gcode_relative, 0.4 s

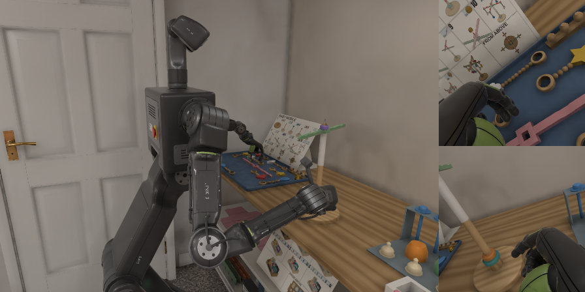R 398 -254 971, 19 85 -49, 98 -19 4, 47, tips 15 4 125, 16 89 126, 6 43 74, -10 40 66, -21 39 60. L 595 451 856, 1 0 -100, -100 1 -1, 42, tips 15 -18 124, 24 -75 126, 6 -75 126, -10 -40 66, -21 -39 60. Base. Camera -236 -947 1383, 38 89 -27, 92 -39 0

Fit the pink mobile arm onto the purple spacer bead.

T1 G91 G1 X0.0 Y0.0 Z0.0 A0.0 B0.0 C0.0 S46.8
T2 G91 G1 X0.7 Y0.5 Z-10.3 A0.4 B0.4 C0.5 S41.9
